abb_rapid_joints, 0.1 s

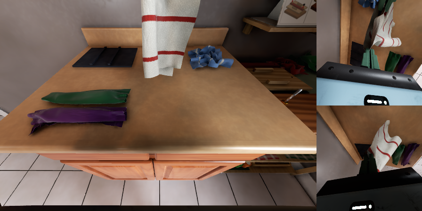R joints 156 18 -68 66 97 -98 -39, 590 -65 1193, 41 34 -84, -90 0 -44, 2. L joints 163 9 -73 55 93 -104 138, 591 54 1213, 46 -15 -88, -89 1 -46, 2. Torso joints 259. Base. Head 0 49. Camera 236 0 1157, 66 0 -75, 0 -100 0
T_ROB_R: MoveAbsJ [156.3,17.6,-67.9,65.7,97.5,-97.6,-38.8], vmax, fine, tool0;
T_ROB_R: g_MoveTo 2.5;
T_ROB_L: MoveAbsJ [162.5,9.1,-72.7,55.3,92.9,-103.8,138.0], vmax, fine, tool0;
T_ROB_L: g_MoveTo 1.8;
Set_torso [259.3];
Set_base [0.0,0.0,0.0];
Set_head [0.0,48.6];

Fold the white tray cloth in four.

T_ROB_R: MoveAbsJ [156.5,17.3,-68.1,65.2,97.3,-97.9,-39.2], vmax, fine, tool0;
T_ROB_R: g_MoveTo 4.9;
T_ROB_L: MoveAbsJ [161.8,8.6,-71.1,55.5,90.6,-104.7,138.4], vmax, fine, tool0;
T_ROB_L: g_MoveTo 0.0;
Set_head [0.2,48.6];
